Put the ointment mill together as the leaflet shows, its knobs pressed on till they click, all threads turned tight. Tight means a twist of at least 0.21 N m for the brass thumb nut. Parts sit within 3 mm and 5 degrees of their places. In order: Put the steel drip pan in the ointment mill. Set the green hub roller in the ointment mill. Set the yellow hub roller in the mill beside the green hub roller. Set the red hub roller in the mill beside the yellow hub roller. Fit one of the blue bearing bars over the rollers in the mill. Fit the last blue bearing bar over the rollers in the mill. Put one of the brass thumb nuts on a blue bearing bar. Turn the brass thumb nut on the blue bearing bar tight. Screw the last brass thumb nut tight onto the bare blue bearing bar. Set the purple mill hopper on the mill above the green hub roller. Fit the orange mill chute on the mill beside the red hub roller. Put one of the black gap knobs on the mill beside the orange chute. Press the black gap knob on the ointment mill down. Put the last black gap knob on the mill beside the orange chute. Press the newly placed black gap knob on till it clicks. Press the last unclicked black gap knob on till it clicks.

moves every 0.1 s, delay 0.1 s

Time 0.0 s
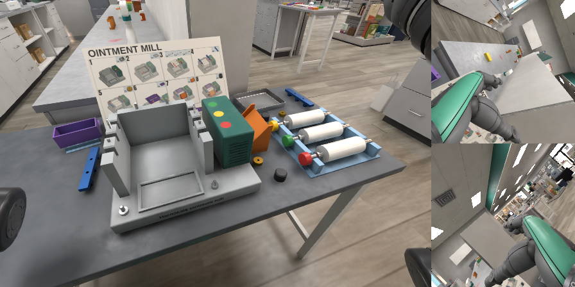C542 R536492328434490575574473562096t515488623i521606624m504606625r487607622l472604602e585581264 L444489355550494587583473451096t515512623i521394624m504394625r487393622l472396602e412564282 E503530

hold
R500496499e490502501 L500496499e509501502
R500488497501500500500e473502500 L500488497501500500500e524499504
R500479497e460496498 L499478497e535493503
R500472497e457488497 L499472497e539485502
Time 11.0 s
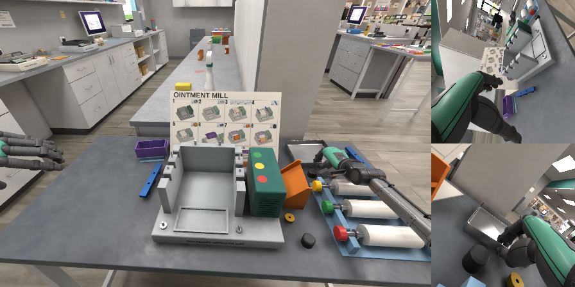C536 R602625387500587549500451587000t515541623i524552626m506553625r491540558l479539553e598580260 L403569320507586550407524472096t515512623i521394624m504394625r487393622l472396602e392588235 E503530

R499500500r499501498l500501499
hold
hold
R499499500r500501499l500501499
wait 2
R500486500m498476483r500502499l500501500
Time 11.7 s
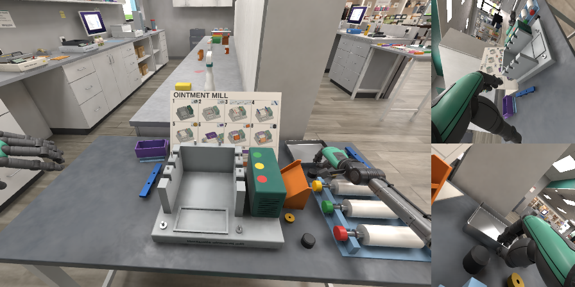C536 R601625387500587549500451587000t515541623i524552626m506553625r490541557l478541551e598580260 L403569320507586550407524472096t515512623i521394624m504394625r487393622l472396602e392588235 E503530

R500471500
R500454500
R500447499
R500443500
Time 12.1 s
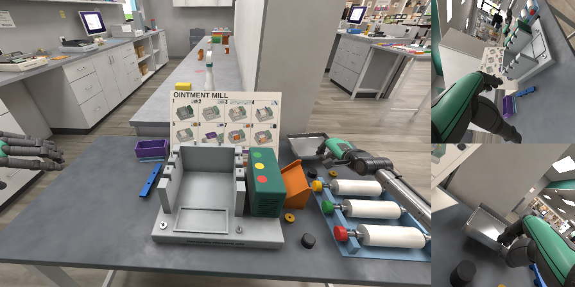C536 R601610387500587549500451587000t515541623i524552626m506553625r490543556l478542551e601578259 L403569320507586550407524472096t515512623i521394624m504394625r487393622l472396602e392588235 E503530

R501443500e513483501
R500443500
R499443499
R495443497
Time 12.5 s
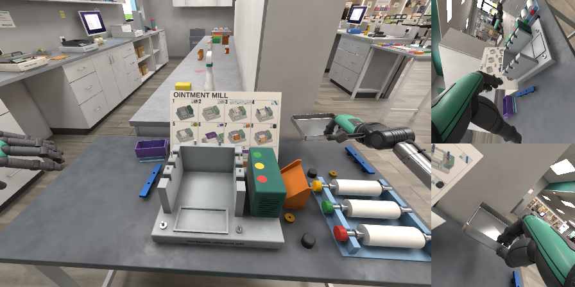C536 R601587387500587550500450587000t514543623i524552626m506553625r490543556l478542551e606571260 L403569320507586550407524472096t515512623i521394624m504394625r487393622l472396602e392588235 E503530

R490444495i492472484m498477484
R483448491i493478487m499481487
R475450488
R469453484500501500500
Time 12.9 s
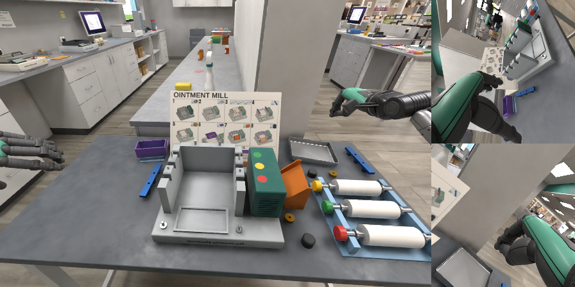C536 R595565384500587550500450587000t515550620i523547624m505550623r490543556l478542551e608566262 L403569320507586550407524472096t515512623i521394624m504394625r487393622l472396602e392588235 E503530

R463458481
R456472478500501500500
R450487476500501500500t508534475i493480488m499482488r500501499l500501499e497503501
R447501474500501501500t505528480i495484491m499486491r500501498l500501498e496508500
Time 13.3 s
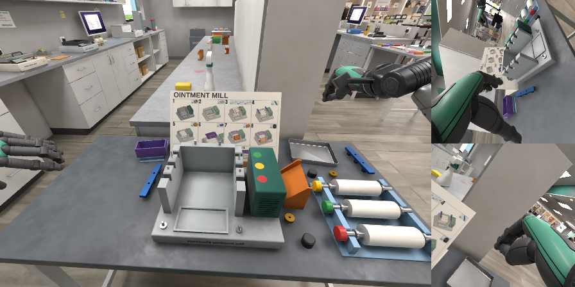C536 R578553376501586550501450586000t515550620i523547624m505550623r490543556l478542551e607565263 L403569320507586550407524472096t515512623i521394624m504394625r487393622l472396602e392588235 E503530

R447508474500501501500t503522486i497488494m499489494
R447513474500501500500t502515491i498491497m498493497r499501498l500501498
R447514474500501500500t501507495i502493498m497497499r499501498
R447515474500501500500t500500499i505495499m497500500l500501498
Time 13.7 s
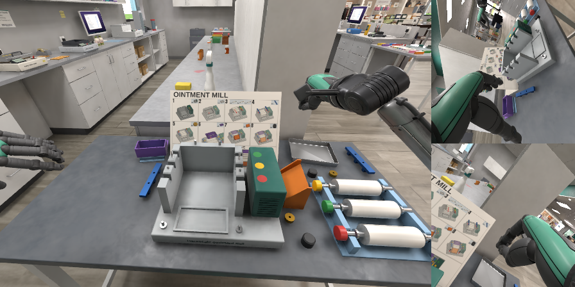C536 R556557365502586551503449586000t514549620i525548625m504551624r490544554l477543549e603571264 L403569320507586550407524472096t515512623i521394624m504394625r487393622l472396602e392588235 E503530

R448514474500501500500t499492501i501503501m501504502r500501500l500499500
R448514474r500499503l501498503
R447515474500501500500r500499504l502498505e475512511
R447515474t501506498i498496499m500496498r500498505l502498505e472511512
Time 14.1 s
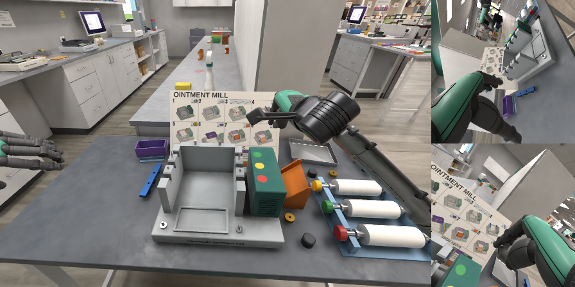C536 R535563355502586551505449586000t513542621i526551626m504554626r490543556l478542551e594577268 L403569320507586550407524472096t515512623i521394624m504394625r487393622l472396602e392588235 E503530

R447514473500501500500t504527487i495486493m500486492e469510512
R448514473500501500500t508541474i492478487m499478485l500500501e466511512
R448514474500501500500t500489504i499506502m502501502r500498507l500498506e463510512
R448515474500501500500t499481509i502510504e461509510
